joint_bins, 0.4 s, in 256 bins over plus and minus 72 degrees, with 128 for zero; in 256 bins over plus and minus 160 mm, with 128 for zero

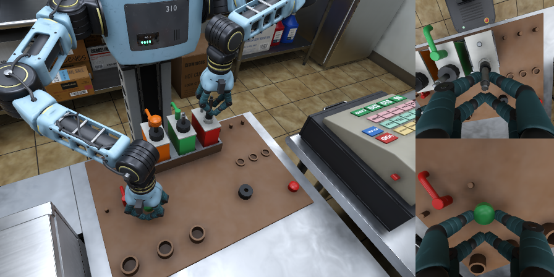R joints 81 38 -91 80 84 -82 -18, 546 -207 53, 0 0 -100, 50 87 0, 26, tips 18 -22 130, 19 20 131, -19 6 127, -19 -7 126. L joints 118 28 -106 109 -67 80 151, 398 49 208, -2 -1 -100, 26 97 -2, 6, tips 18 11 130, 19 -11 131, -19 -5 129, -19 6 129. Torso joints 690. Base. Camera 862 -257 703, -55 36 -75, 46 88 9

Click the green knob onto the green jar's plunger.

128 128 128 128 128 128 128 24 128 128 128 128 128 128 128 128 128 128 128 128 124 127 124 130 123 123 130 0 128 128 128 128 128 128 128 128 128 128 128 128 128 128 128 128
